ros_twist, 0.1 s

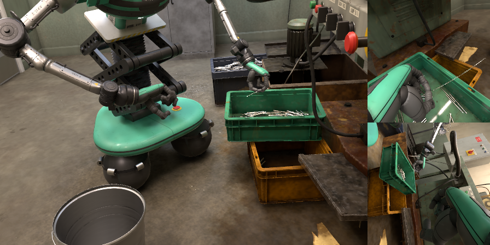R 450 -132 466, 56 46 -69, -25 89 38, 13, tips 17 28 107, 17 67 108, 6 43 74, -10 40 66, -21 39 60. L 407 334 356, 19 -36 -91, -92 -38 -5, 0, tips 18 -40 106, 19 -52 107, 7 -45 65, -10 -42 58, -22 -41 52. Camera 1310 -720 952, -72 52 -46, 62 77 -10

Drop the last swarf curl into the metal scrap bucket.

right_twist: {linear: {x: -0.004, y: 0.052, z: 0.002}, angular: {x: 0.05, y: 0.04, z: 0.05}}
right_gripper: {position: 0.013}
right_thumb: {thumb_x: 0.000, thumb_y: 0.000, thumb_z: 0.000}
right_index: {index_x: 0.000, index_y: 0.000, index_z: 0.000}
right_middle: {middle_x: 0.000, middle_y: 0.000, middle_z: 0.000}
right_ring: {ring_x: 0.000, ring_y: 0.000, ring_z: 0.000}
right_little: {little_x: 0.000, little_y: 0.000, little_z: 0.000}
left_twist: {linear: {x: -0.005, y: -0.005, z: 0.007}, angular: {x: -0.08, y: 0.00, z: 0.17}}
left_gripper: {position: 0.000}
left_thumb: {thumb_x: 0.000, thumb_y: 0.000, thumb_z: 0.000}
left_index: {index_x: 0.000, index_y: 0.000, index_z: 0.000}
left_middle: {middle_x: 0.000, middle_y: 0.000, middle_z: 0.000}
left_ring: {ring_x: 0.000, ring_y: 0.000, ring_z: 0.000}
left_little: {little_x: 0.000, little_y: 0.000, little_z: 0.000}
